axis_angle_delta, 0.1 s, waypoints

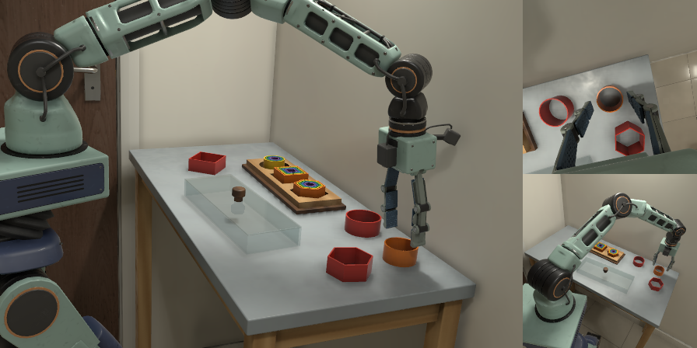R 498 -463 68, 11 -4 -99, -34 -94 0, 76. Base. Camera -462 -1088 522, 65 69 -31, 74 -67 6

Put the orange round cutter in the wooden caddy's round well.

position: 0.0 0.0 -0.6
base: 0.1 0.0 0.0
